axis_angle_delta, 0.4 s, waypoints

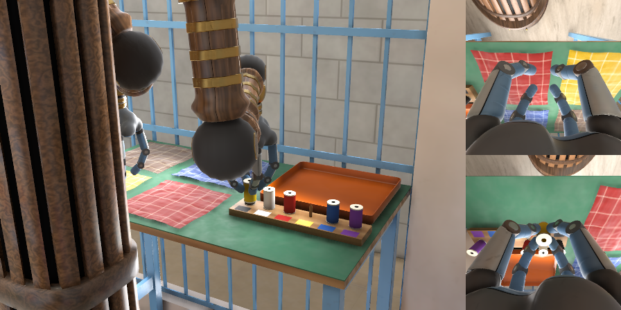R 426 -130 105, 0 0 -100, 70 72 0, 25, tips 0 -21 179, 23 0 179, 0 23 178, -22 0 178. L 370 249 94, 0 0 -100, -72 70 0, 47, tips 0 33 178, 33 0 179, 0 -33 179, -34 0 179. Base. Camera -643 -750 618, 80 50 -33, 52 -85 -2

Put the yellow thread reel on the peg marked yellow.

right position: 7.4 -8.4 0.1; rotation: -0.76 -0.58 -0.29 0.3; gripper: 1.0; thumb: 0.0 1.3 -0.7; index: -2.1 -0.1 -1.1; middle: 0.0 -1.8 -1.0; ring: 1.7 0.0 -0.9
left position: 0.0 0.0 0.0; gripper: 4.7; thumb: 0.0 0.0 0.0; index: 0.0 0.0 0.0; middle: 0.0 0.0 0.0; ring: 0.0 0.0 0.0
base: 0.0 0.0 0.0
